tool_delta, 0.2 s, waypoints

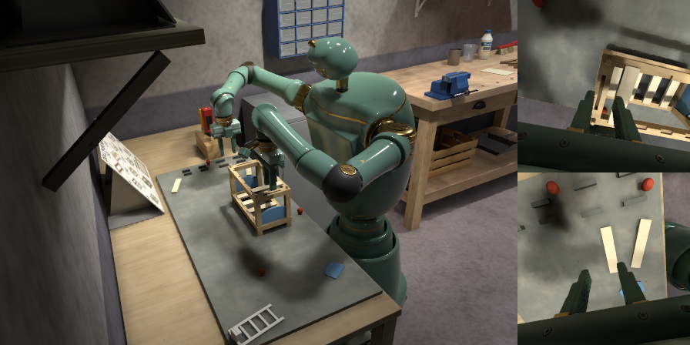R -165 644 1354, 0 100 0, 92 0 39, 38. L -3 579 974, 0 100 0, -41 0 91, 27. Base. Camera 763, -3 48 87, 100 7 0

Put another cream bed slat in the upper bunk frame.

R497511545500500501500 L503447495500500500500 B500500500
